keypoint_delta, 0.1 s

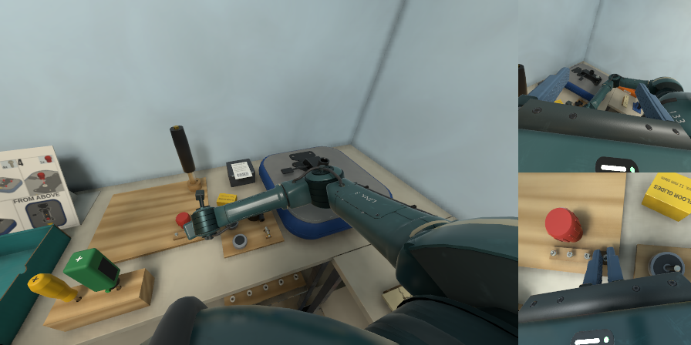R -196 529 357, -32 81 49, 83 -1 55, 10. L -317 38 166, 82 7 57, 57 -15 -80, 110. Base. Head -21 39. Camera 569, 0 63 78, 100 0 0

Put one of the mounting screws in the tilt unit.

R500487500507499505492500495 L500500500
